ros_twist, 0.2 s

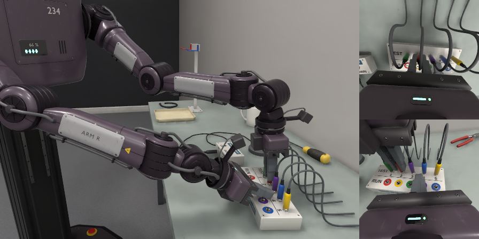R 709 172 49, 61 64 -47, 72 -69 1, 0. L 697 235 66, 9 6 -99, 58 -81 0, 12. Camera 833 -360 399, -55 77 -31, 81 58 0

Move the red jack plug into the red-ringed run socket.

right_twist: {linear: {x: 0.000, y: 0.000, z: 0.000}, angular: {x: 0.00, y: 0.00, z: 0.00}}
right_gripper: {position: 0.000}
left_twist: {linear: {x: 0.000, y: -0.001, z: 0.008}, angular: {x: 0.00, y: 0.00, z: 0.00}}
left_gripper: {position: 0.000}
